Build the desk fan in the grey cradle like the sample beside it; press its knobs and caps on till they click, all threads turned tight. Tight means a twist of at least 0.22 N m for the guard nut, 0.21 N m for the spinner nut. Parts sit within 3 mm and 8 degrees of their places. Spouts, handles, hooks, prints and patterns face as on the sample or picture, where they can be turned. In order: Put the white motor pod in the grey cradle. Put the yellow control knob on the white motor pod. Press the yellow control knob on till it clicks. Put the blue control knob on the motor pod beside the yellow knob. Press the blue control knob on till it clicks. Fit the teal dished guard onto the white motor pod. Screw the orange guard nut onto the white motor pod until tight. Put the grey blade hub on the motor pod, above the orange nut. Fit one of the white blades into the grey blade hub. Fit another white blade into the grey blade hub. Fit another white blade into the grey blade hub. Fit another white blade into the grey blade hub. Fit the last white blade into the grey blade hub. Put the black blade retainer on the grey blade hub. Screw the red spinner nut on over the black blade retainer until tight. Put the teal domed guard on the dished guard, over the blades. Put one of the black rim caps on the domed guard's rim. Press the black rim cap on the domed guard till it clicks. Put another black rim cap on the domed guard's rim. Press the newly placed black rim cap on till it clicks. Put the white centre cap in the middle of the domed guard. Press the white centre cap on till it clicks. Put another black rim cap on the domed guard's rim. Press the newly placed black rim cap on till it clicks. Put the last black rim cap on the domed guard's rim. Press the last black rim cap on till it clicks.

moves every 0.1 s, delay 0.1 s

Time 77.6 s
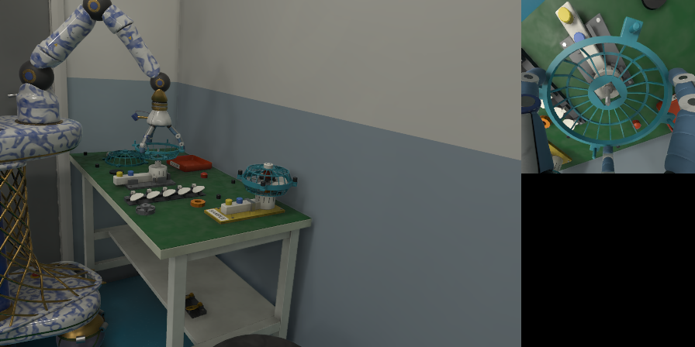C515 R409590642500600500541500591142t500406639i581546640m419546640e355466633

hold
hold
hold
hold
R500501500
R500503501501500499500
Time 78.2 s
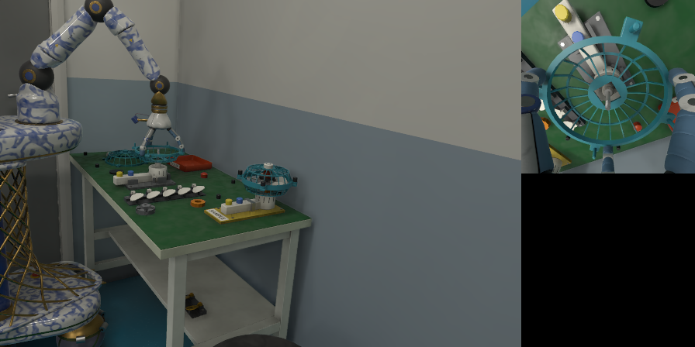C515 R408592642500600500541500591142t500406639i581546640m419546640e356467633

R500504501
R500504500
R500504500
R500504500
R500505500i479486509m519488508
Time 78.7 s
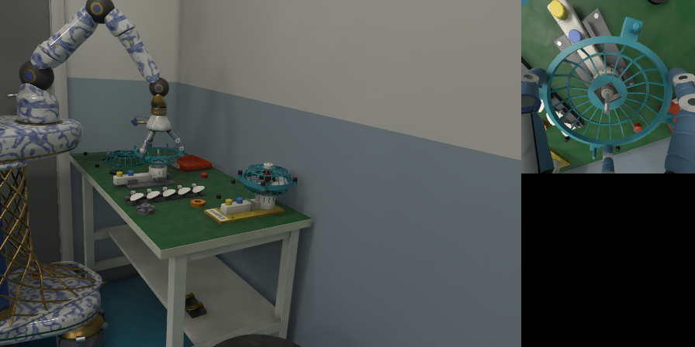C515 R408594642501600501541499591142t500406639i581546640m419546640e357468633

R500505500
R500504500
R500504500
R500504500
R500504500
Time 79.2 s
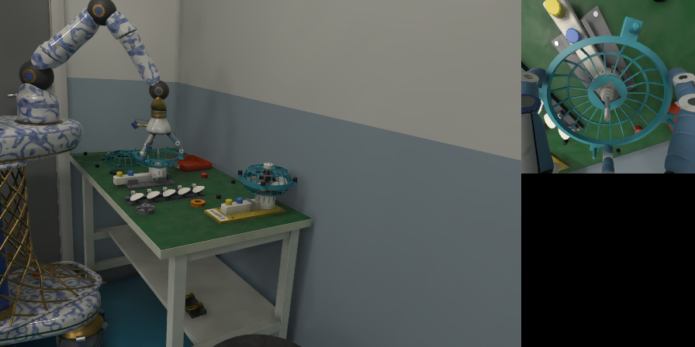C515 R409597642501600501541499591142t500406639i581546640m419546640e359469633

R500505500
R500505500
R500503500
R500499500
hold
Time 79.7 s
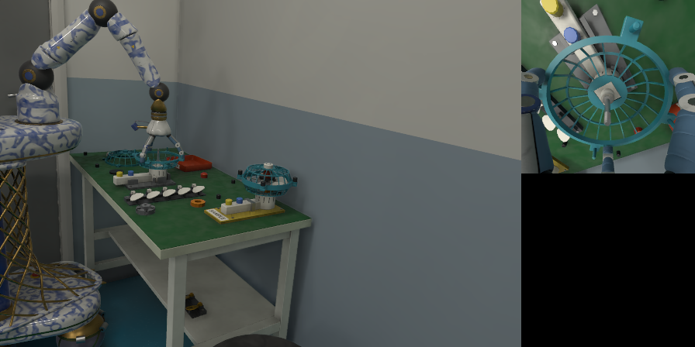C515 R409598642501600501541499591142t500406639i581546639m419546639e360470633

hold
Rt501518507i479488509m518488508
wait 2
Rt500509504i490494505m509494505
Rt500499500i500499500m501500500
Rt500499499i501500499m499500499
Rt500499499i501500499m499501499
Rt500499499i501501499m499501499
Rt500498498i502501498m498501498
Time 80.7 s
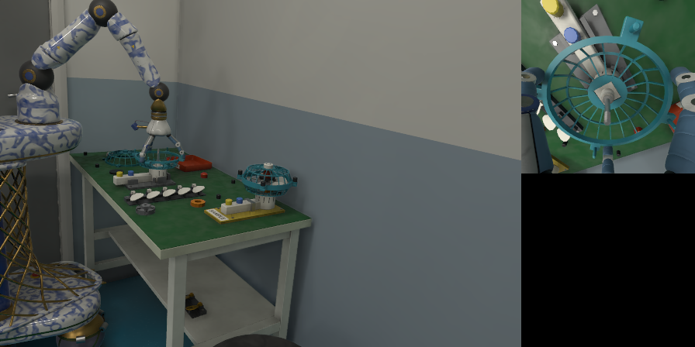C515 R409598642501600501541499591142t500404637i583547638m417547638e359470633

Rt500493494i507504495m494504495
Rt500494496i506504496
Ri504503497m495503497
hold
R500495500
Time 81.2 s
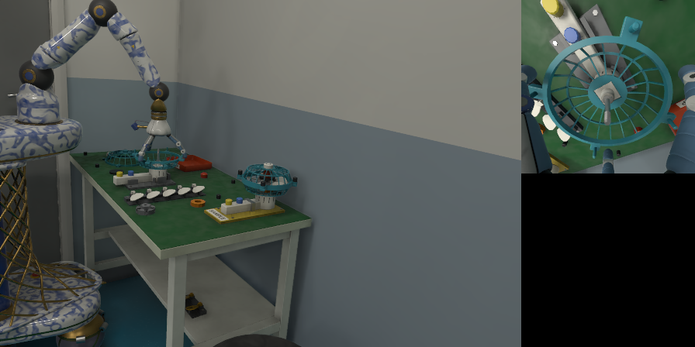C515 R409598642501600501541499591142t500397632i589551633m411552633e359470633

R500486500
R499476500
R500469500500500501500
R500469500
R500473500
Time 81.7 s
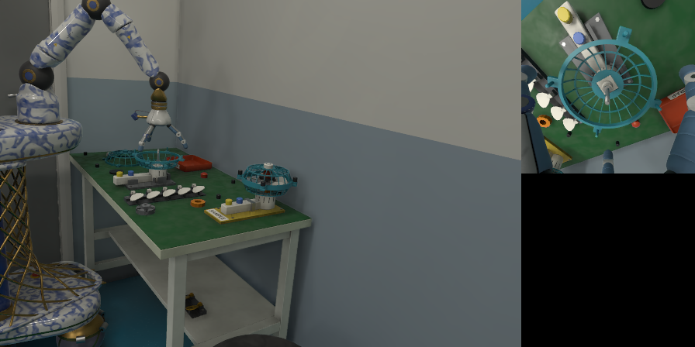C515 R409587642501600501542499591142t500397632i589551633m410552633e354465632

R500481500
hold
hold
hold
hold
R500498500t500507505i495497503m505497503
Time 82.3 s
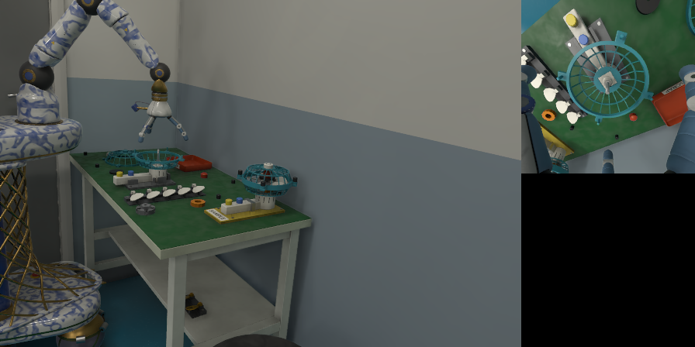C515 R408580642500600501541499591142t500397632i589551633m410552633e350461632

R500496500t500513509i490495507m510494507
Rt500513509i490494508m510494508
Rt500510507i490494508m510494508
Rt500509506i491495507m510495507
Rt500508504i490494505m510494505
